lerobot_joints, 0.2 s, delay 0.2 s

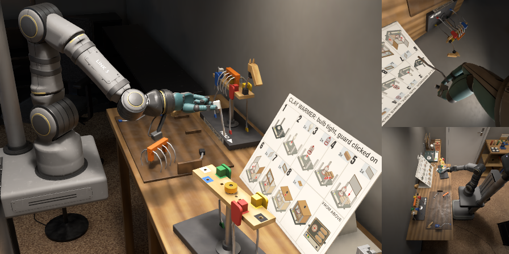R joints 46 -7 0 137 -67 -58 -43, 455 -195 293, 85 -52 -9, 52 86 -3, 5, tips 9 27 104, 13 51 105, 6 38 52. Torso joints 575. Base. Camera 51 -1193 761, 29 85 -44, 95 -32 0
{"j1.pos": 45.8, "j2.pos": -6.7, "j3.pos": -0.2, "j4.pos": 136.8, "j5.pos": -67.5, "j6.pos": -58.1, "j7.pos": -43.1, "grip.pos": 6, "thumb_x.pos": 9.0, "thumb_y.pos": 27.5, "thumb_z.pos": 103.5, "index_x.pos": 13.5, "index_y.pos": 51.2, "index_z.pos": 104.6, "middle_x.pos": 5.5, "middle_y.pos": 38.0, "middle_z.pos": 52.4, "t1.pos": 574.7, "forward.pos": 0.0, "left.pos": 0.0, "turn_left.pos": 0.0}

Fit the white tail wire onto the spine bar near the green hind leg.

{"j1.pos": 54.1, "j2.pos": 10.6, "j3.pos": -9.5, "j4.pos": 118.4, "j5.pos": -88.1, "j6.pos": -85.1, "j7.pos": -42.1, "grip.pos": 0, "thumb_x.pos": 15.1, "thumb_y.pos": 51.4, "thumb_z.pos": 93.5, "index_x.pos": 17.9, "index_y.pos": 28.0, "index_z.pos": 92.9, "middle_x.pos": 5.5, "middle_y.pos": 38.1, "middle_z.pos": 52.3, "t1.pos": 574.7, "forward.pos": -0.1, "left.pos": -0.1, "turn_left.pos": 0.0}
